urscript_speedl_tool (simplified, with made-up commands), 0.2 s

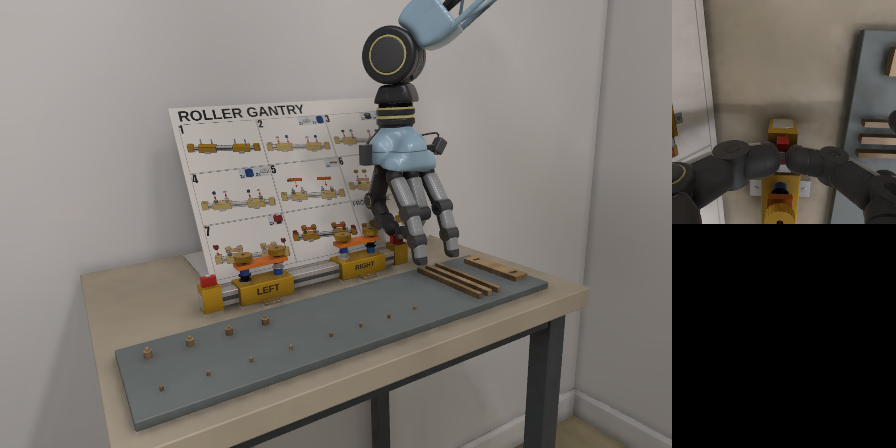R 90 225 763, 0 100 -1, 49 -1 -87, 2, tips 0 -15 158, 30 95 176, 0 11 160, -30 95 176. Camera 272, -1 26 97, 100 5 0

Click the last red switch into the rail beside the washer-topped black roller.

speedl(in_tool([0.001, 0.000, -0.010, 0.00, 0.00, 0.00]), a=5)
rq_move(254)
set_thumb([0.000, -0.040, 0.029])
set_index([0.000, 0.000, 0.000])
set_middle([0.000, 0.061, 0.056])
set_ring([0.000, 0.000, 0.000])
